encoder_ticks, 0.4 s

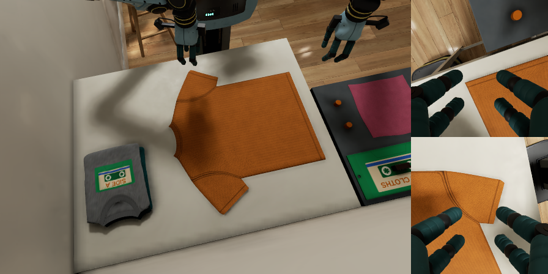R joints 148 46 -114 114 -47 94 82, 356 -163 166, 0 0 -100, -93 36 0, 37, tips 19 -27 131, 19 26 131, -19 26 131, -19 -26 131. L joints 147 47 -127 91 -55 98 14, 457 269 174, 0 0 -100, 93 -36 0, 36, tips 19 26 131, 19 -26 131, -19 -26 131, -19 26 131. Torso joints 467. Base. Camera 867 -202 754, -35 4 -93, 21 98 -4
3737,2576,748,3349,1510,3120,2980,37,19,-27,131,19,26,131,-19,26,131,-19,-26,131,3717,2579,602,3089,1427,3163,2206,36,19,26,131,19,-26,131,-19,-26,131,-19,26,131,467,0,0,2048

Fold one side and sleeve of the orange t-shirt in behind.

3711,2610,756,3420,1480,3092,2895,37,19,-27,130,19,26,132,-19,26,132,-19,-26,132,3703,2611,619,3133,1405,3156,2355,36,19,26,131,19,-26,131,-19,-26,131,-19,25,131,468,0,0,2048
